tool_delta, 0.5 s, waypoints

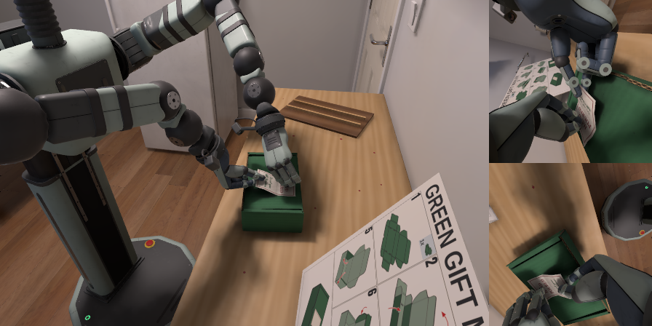R 15 438 522, 95 29 11, -30 95 9, 0, tips 13 33 105, 14 42 105, 5 38 55, -8 35 49. L 79 444 518, 44 89 -9, 9 6 99, 0, tips 11 -35 103, 18 -40 104, 4 -41 105, -10 -43 102. Base. Camera 1399, -2 60 80, 100 4 0

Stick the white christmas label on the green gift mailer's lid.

R500500500500500500501t501505498i501493497m500500500r500500500 L503503507499501500500t501498499i500499501m500501500r500500500 B500500500
